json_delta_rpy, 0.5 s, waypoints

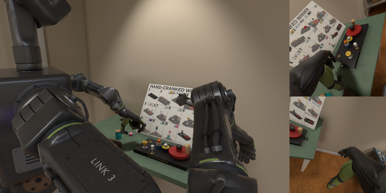R 433 -331 968, -1 0 -100, 100 1 -1, 96, tips 15 -12 123, 21 106 124, 4 106 125, -13 107 122, -28 104 102. L 402 134 871, -1 -1 -100, -96 27 1, 30, tips 16 -16 107, 16 -78 107, 6 -44 75, -10 -40 66, -21 -39 59. Base. Camera 17 -590 1264, 52 82 -24, 85 -53 -1

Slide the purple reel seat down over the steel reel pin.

{"right": {"position": {"x": -0.7, "y": 0.3, "z": 0.2}, "thumb": {"thumb_x": -0.1, "thumb_y": 0.1, "thumb_z": 0.0}, "index": {"index_x": 0.0, "index_y": -0.1, "index_z": 0.0}, "ring": {"ring_x": 0.0, "ring_y": -0.1, "ring_z": 0.0}, "little": {"little_x": 0.0, "little_y": -0.1, "little_z": 0.0}}, "left": {"position": {"x": -88.5, "y": 163.0, "z": -0.1}, "rotation": {"roll": -0.1, "pitch": -0.3, "yaw": -2.9}, "thumb": {"thumb_x": -0.7, "thumb_y": -0.3, "thumb_z": -0.3}, "index": {"index_x": -0.3, "index_y": 0.0, "index_z": -0.1}, "middle": {"middle_x": -0.1, "middle_y": 0.1, "middle_z": 0.7}, "little": {"little_x": -0.3, "little_y": -0.1, "little_z": -0.4}}, "base": {"forward": -0.1, "left": 0.0, "turn_left": 0.0}}
